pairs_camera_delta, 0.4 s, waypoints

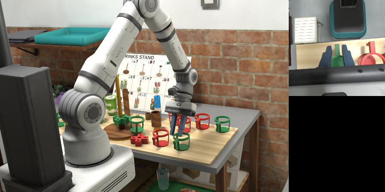R 122 142 1477, -19 97 -14, -86 -10 50, 23. Camera 714, -8 -94 -32

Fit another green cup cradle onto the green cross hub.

position x=+2 y=+23 z=+8 rotation rx=+0.1 ry=+0.2 rz=-0.2
